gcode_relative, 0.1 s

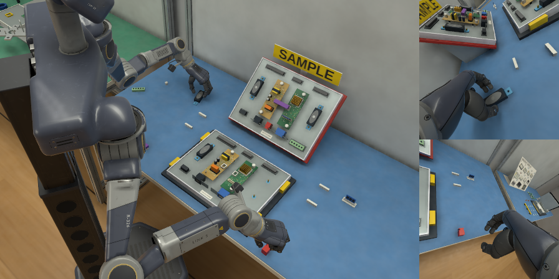R 417 -403 953, 0 0 -100, 98 -21 0, 28, tips 15 25 124, 24 68 125, 6 69 125, -10 41 66, -21 39 59. L 494 438 834, 0 0 -100, -73 68 0, 40, tips 15 -19 124, 24 -74 125, 6 -75 125, -10 -40 66, -21 -39 60. Base. Camera 61 -861 1978, 24 64 -73, 94 -34 1

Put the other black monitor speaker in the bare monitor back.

T1 G91 G1 X0.0 Y0.0 Z0.0 A0.0 B0.0 C0.0 S28.5
T2 G91 G1 X0.7 Y-0.8 Z-3.9 A0.0 B0.0 C0.0 S40.7
